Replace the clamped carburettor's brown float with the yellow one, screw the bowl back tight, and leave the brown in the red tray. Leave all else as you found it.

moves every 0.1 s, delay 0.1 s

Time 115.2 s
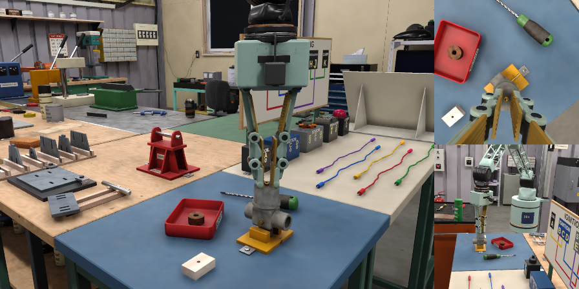C514 R522556409500600500598500517015e426409380

R500500500500457500500
R500500500500457500500
R500500500500457500500
R500500500500456500500
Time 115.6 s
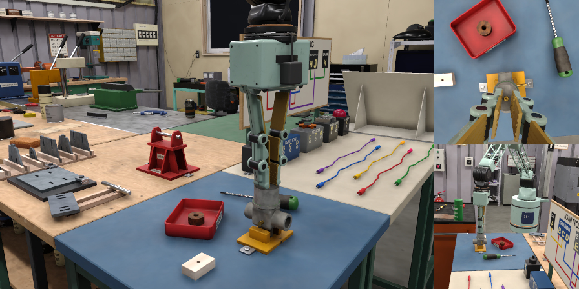C514 R522556409500600500575500566015e426409380

R500500500500456500500
R500500500500457500500
R500500500500457500500
R500500500500457500500
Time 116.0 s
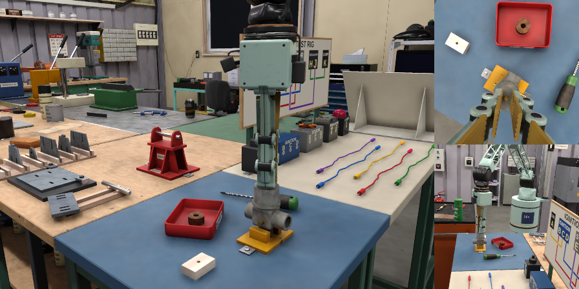C514 R522556409500600500515500599015e426409379

R500500500500457500500
R500500500500456500500
R500500500500456500500
R500500500500457500500
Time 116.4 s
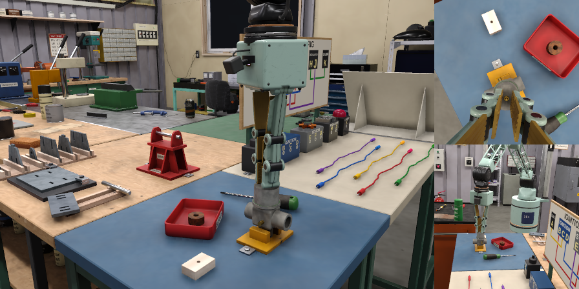C514 R522556409500600500462500592015e426409379

R500500500500457500500
R500500500500456500500
R500500500500456500500
R500500500500457500500
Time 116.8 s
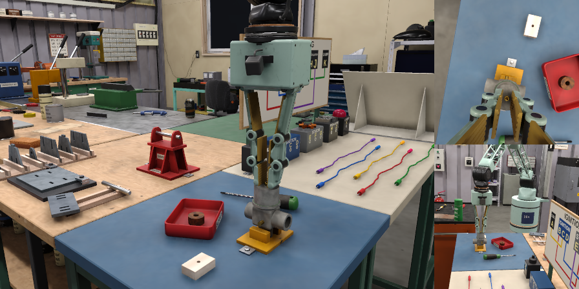C514 R522556409500600500415499552015e426409379

R500500500500457499500
R500500500500457499500
R500499500500457500500
R500500500499457500500
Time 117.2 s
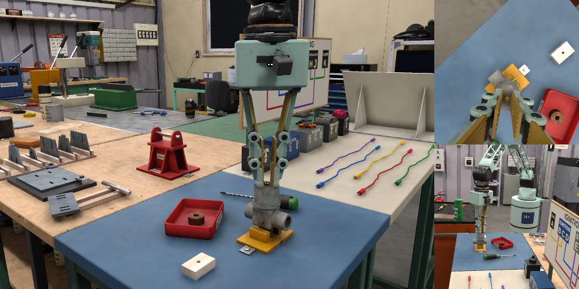C514 R522556409500600500401500486015e426409379

R500500500500456500500
R499500500500456500500
R500500499500457500500
R500500500500457500500
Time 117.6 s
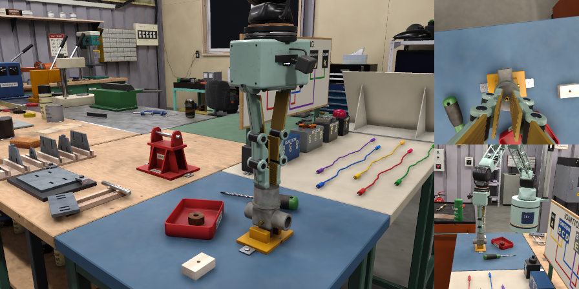C514 R521556409500600500423500436015e426409379

R500500500500457500500
R500500500500456500500
R500500500500456500500
R500500500500457500500
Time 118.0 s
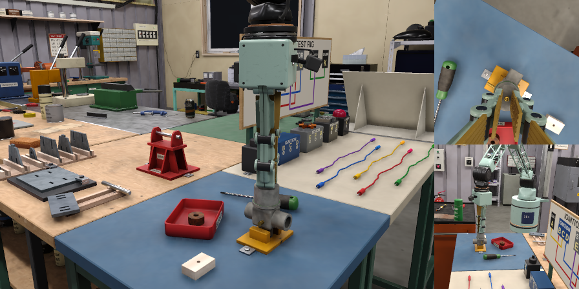C514 R521556409500600500475500403015e426409379

R500500500500465500500
R500500500500481500500
R500500500500494500500
hold
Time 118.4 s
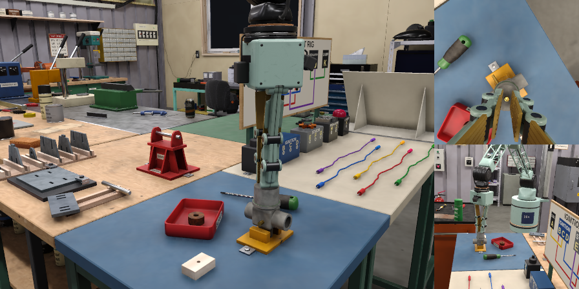C514 R521556409500600500515500401015e426409379

hold
R500500500500501500492
hold
hold
hold
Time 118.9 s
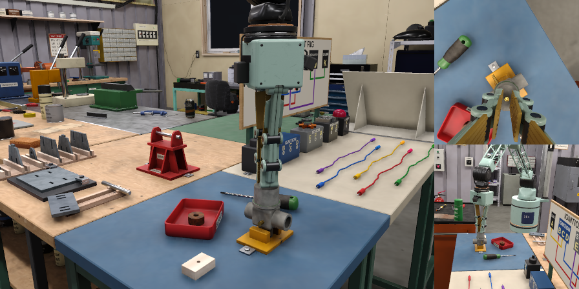C514 R521556409500600500514500401009e426409379

hold
hold
R500500500500508500500
R500500500500524500500
R500500500500537500500
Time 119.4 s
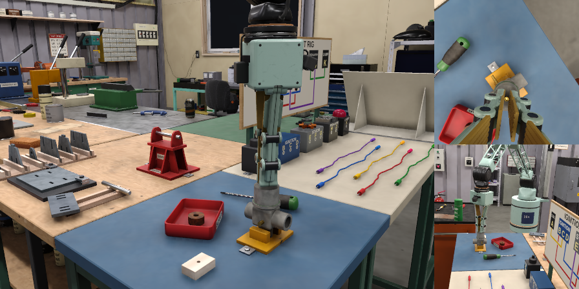C514 R521556409500600500507500400008e426409379

R500500500500543500500
R500500500500544500500
R500500500500544500500
R500500500500543500500
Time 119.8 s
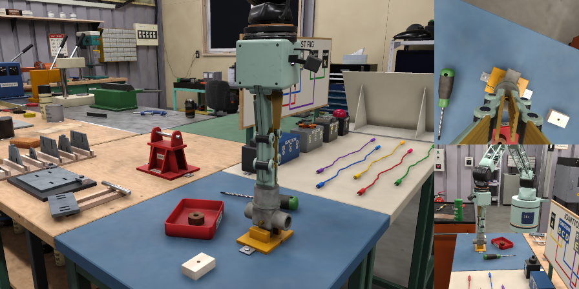C514 R521556409500600500442500419008e426409379

R500500500500543500500
R500500500500544500500
R500500500500544500500
R500500500500543500500
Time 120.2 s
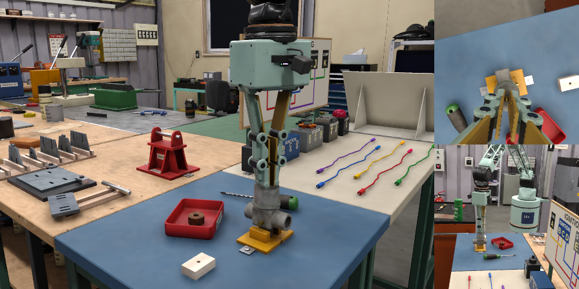C514 R521556409500600500408500460008e426409379

R500500501500543500500
R500500501500543500500
R500500500500543500500
R500500500500543500500
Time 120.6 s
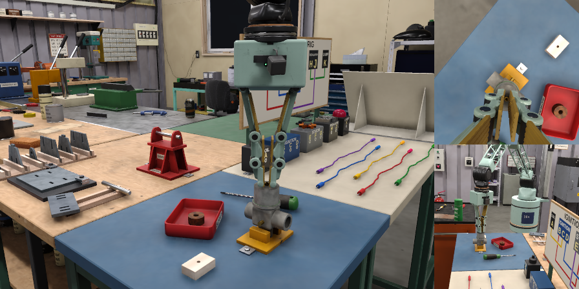C514 R521556409500600500404500528008e426409380

R500500500500544500500
R500500500500544500500
R500500500500543500500
R500500500500543500500
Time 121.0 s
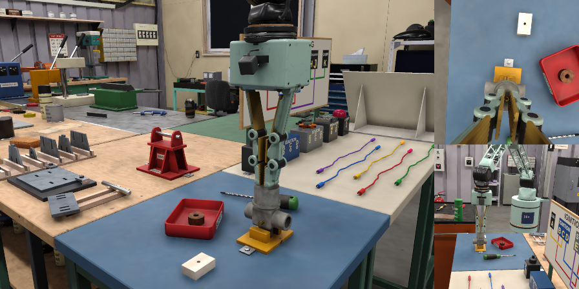C514 R521556409500600500439500579008e426409380

R500500500500544500500
R500500500500544500500
R501500500500543500500
R500500500500543499500
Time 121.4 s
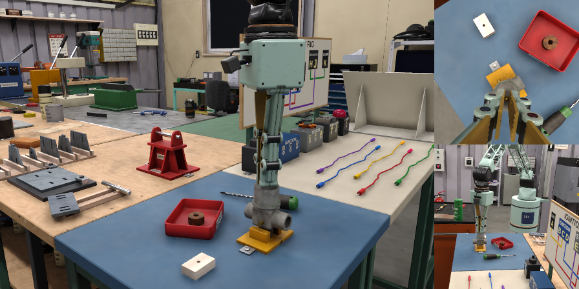C514 R521556409500600500489500599008e426409380

R500500500500544499500
R500500500501544500500
R501500500501543500500
R501500500500543500500
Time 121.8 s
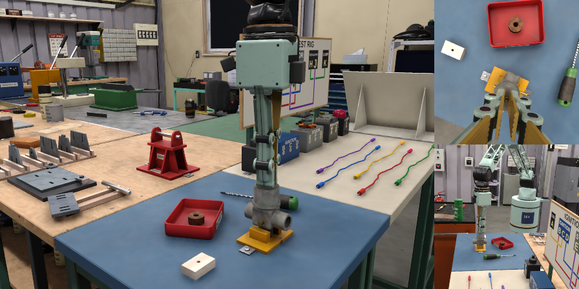C514 R521556409500600500549500587008e426409380

R501500500500543500500
R501500500500544500500
R500500500500544500500
R500500500500543500500
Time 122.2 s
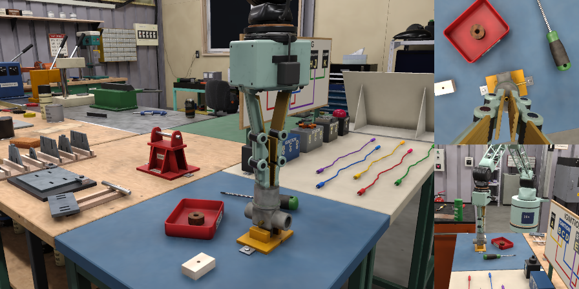C514 R521556409500600500591500542008e426409380

R500500500500543500500
R500500500500544499500
R500500500500544500500
R500500500500543500500
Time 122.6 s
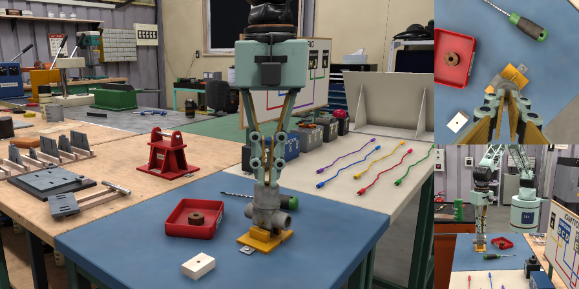C514 R521556409500600500598500481008e426409380

R500500500500543500500
R500500500500544499500
R500500500500543500500
R500500500500540500500
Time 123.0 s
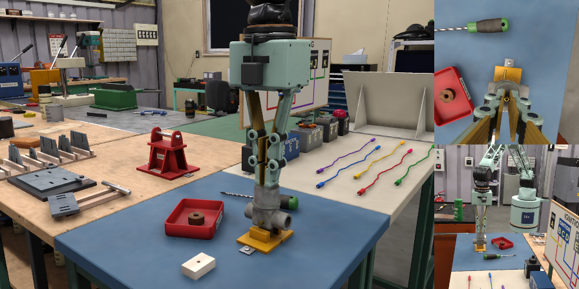C514 R521557409500600500569500428008e426409380

R500500500500526500500
R500500500500511500500
hold
hold
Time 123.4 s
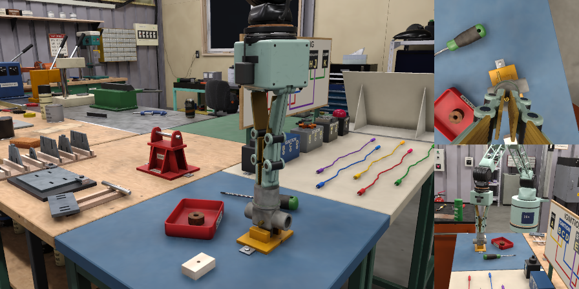C514 R521557409500600500543500410008e426409380

R500500500500499499507
hold
hold
hold
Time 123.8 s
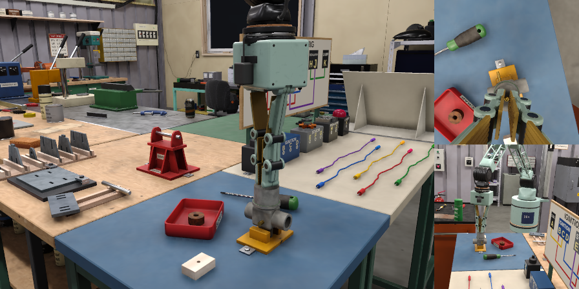C514 R521557409501600500544499410012e426409380

R500500500500497501500
R500500500500483501500
R500500500500467500500
R500499500500458500500
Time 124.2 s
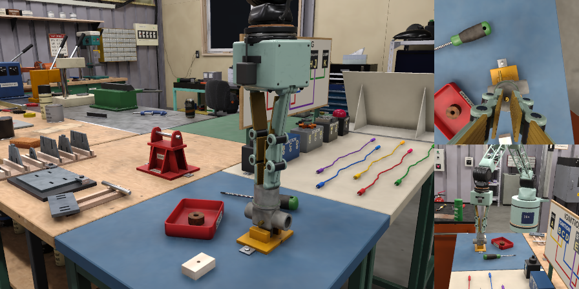C514 R521557409500600500563500423015e426409380

R500499500500456500500
R500500500500456500500
R500500500500456500500
R500500500500457500500
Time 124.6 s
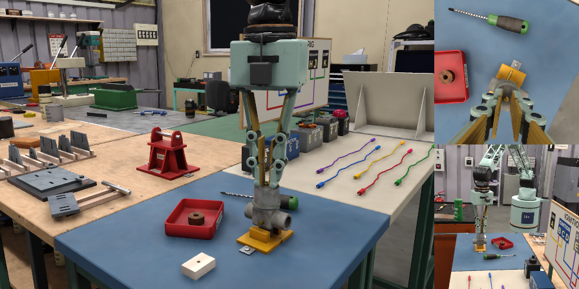C514 R521556409500600500594500467015e426409380

R500501500500457500500
R500500500500457500500
R500499500500456500500
R500500500500456500500
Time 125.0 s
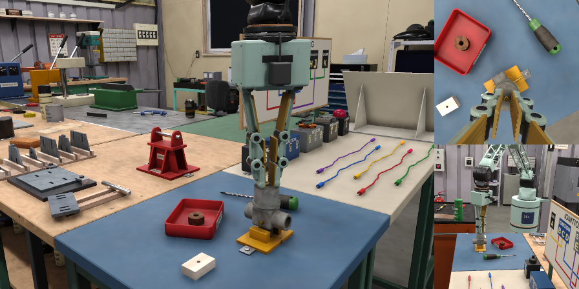C514 R522556409500600500596500528015e426409379

R500501500500457500500
R500500500500457500500
R500500500500457500500
R500500500500456500500
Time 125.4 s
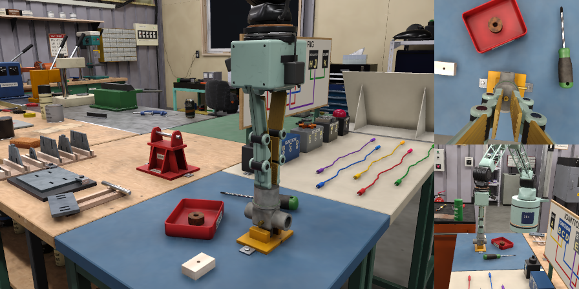C514 R522556409500600500562500579015e426409379

R500500500500456500500
R500500500499456500500
R500500500499457500500
R500500500500457500500
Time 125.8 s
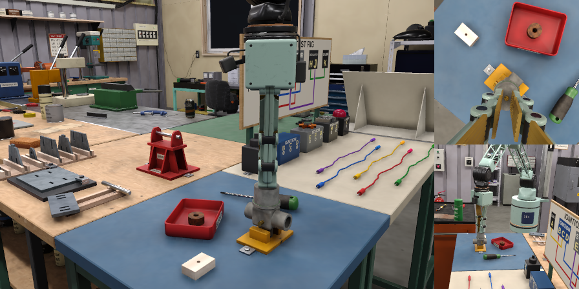C514 R521556409500600500496500600015e426409380

R500500500500457500500
R500500500500457500500
R500500500500457500500
R500500500500457500500
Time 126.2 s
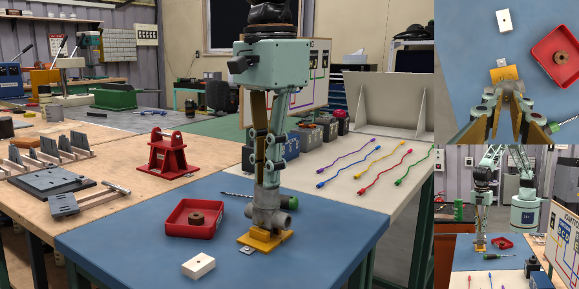C514 R521556409500600500445500584015e426409379

R500499500500456500500
R500500500500456500500
R500501500500457500500
R500500500500457500500
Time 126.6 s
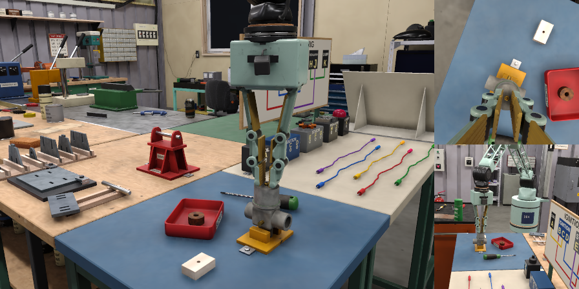C514 R522556409500600500407500536015e426409379

R500500500500457500500
R500500500500456500500
R500500500500457500500
R500500500500456500500
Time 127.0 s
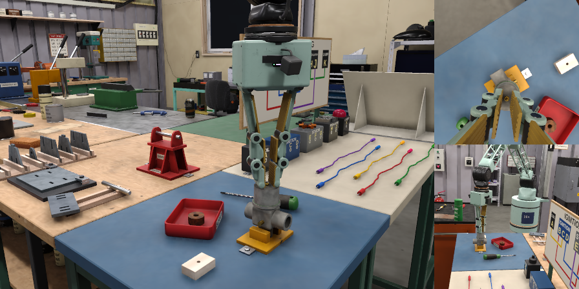C514 R521556409500600500405500467015e426409379

R500500500500457500500
R500500500500457500500
R500500500500457499500
R500500500500456499500
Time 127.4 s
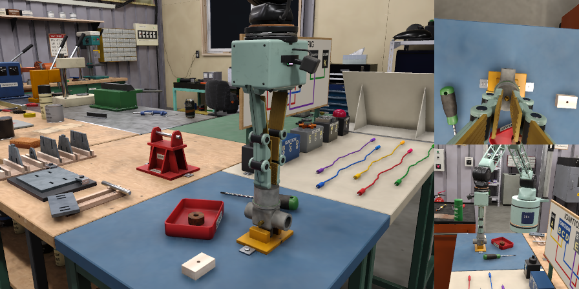C514 R521556409500600500436500423015e426409379

R500500500500457500500
R500500500500456500500
R500500500500457500500
R500500500500467500500
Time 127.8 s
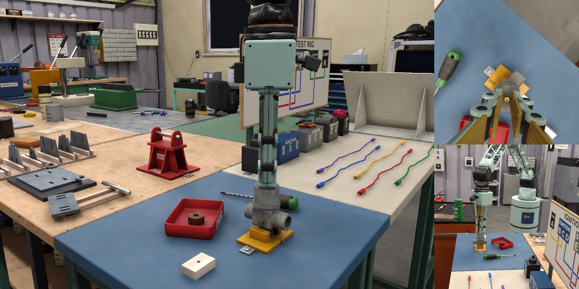C514 R522556409500600500493500400015e426409379

R500500500
R500500500500496500500
hold
R500500500
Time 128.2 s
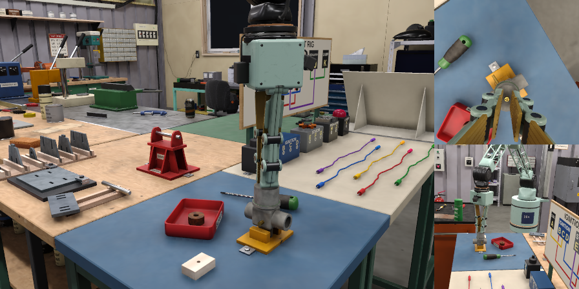C514 R522556409500600500515500401015e426409379

R500501500500501500493
hold
hold
hold
R500500500500500500497
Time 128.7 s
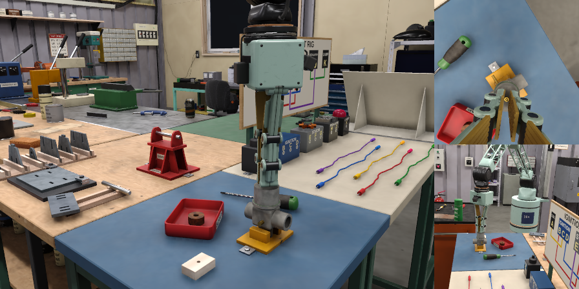C514 R522556409500600500514500401008e426409379

hold
hold
R500500500500511500500
R500500500500527500500
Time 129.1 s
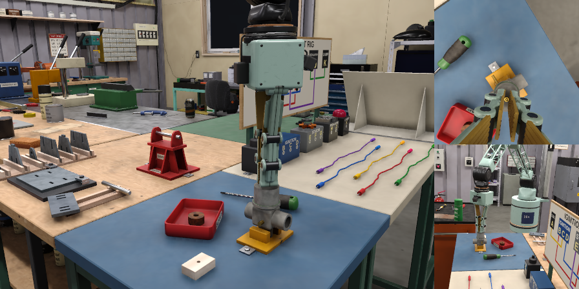C514 R522556409500600500513500401007e426409379

R500500500500539500500
R500500500500543500500
R500500500500544500500
R500500500500544500500
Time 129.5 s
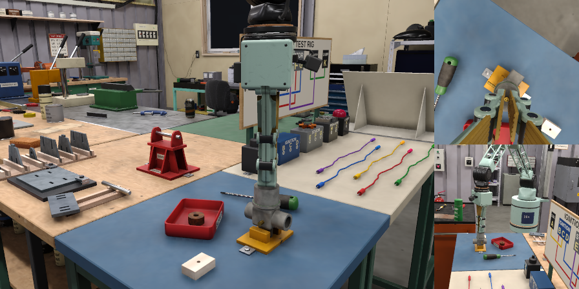C514 R522556409500600500467500405007e426409379

R500500501500544500500
R500500501500543500500
R500500501500543500500
R500500501501543500500
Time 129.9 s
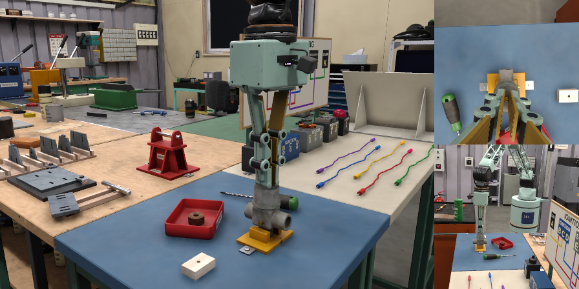C514 R521556409500600500418500443007e426409380

R500500501501543500500
R500500501500544500500
R500500501500544500500
R500500501500543500500
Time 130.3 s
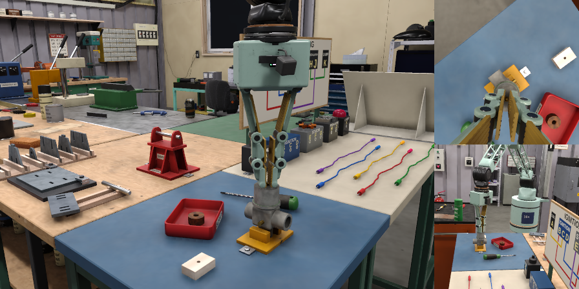C514 R521556409500600500400500501007e426409379

R501500501501543500500
R501500501501543500500
R501500501500544500500
R501500501500543500500
